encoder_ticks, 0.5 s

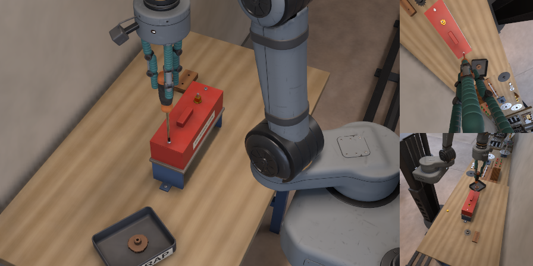R joints -31 50 4 103 -25 86 37, 469 -10 314, 0 0 -100, -99 -17 0, 31. Torso joints 803. Base. Camera 70 694 1059, 28 -61 -74, -91 -42 0
1693,2611,2094,3221,1762,3030,2469,31,803,0,0,2048

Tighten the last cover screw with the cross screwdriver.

1803,2462,2054,3268,1767,3022,1742,20,803,0,0,2048
